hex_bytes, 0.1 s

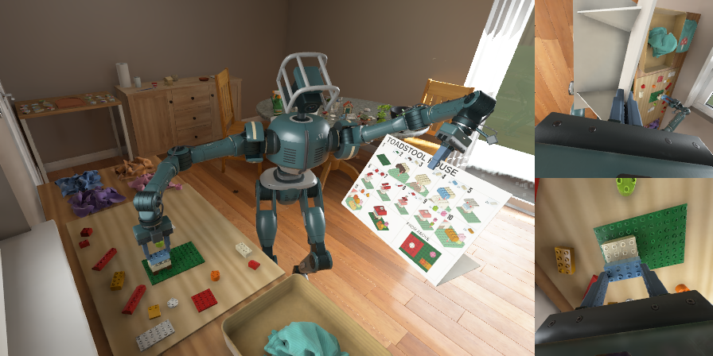R -345 729 738, 0 100 0, 82 -1 58, 57. L 517 398 791, -46 87 -20, -79 -50 -36, 3. Base. Camera 828, 2 50 87, 100 -3 0

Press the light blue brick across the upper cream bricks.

7FE8017F9800800800958800800800800800800FFF800800800
